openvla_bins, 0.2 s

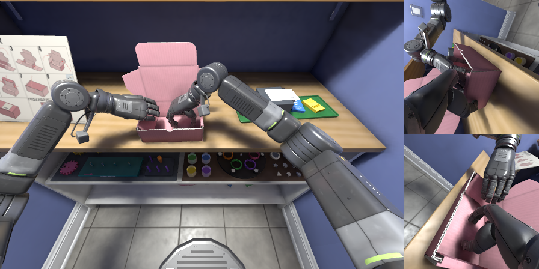R -71 -40 563, 3 56 83, -100 -4 6, 48, tips 15 14 125, 24 77 125, 6 79 125, -10 40 66, -21 39 60. L -204 -65 544, 8 2 100, -99 -11 8, 25, tips 14 -29 122, 20 -65 123, 4 -71 123, -12 -75 122, -27 -77 109. Base. Head 0 40. Camera 1268, 0 -66 -75

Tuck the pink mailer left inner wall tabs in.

128 128 128 128 128 128 148 128 128 128 128 128 128 128 128 128 128 128 128 128 128 128 125 129 129 128 127 129 1 128 126 127 128 132 127 128 132 128 128 133 128 128 134 128 128 128 128 128 128
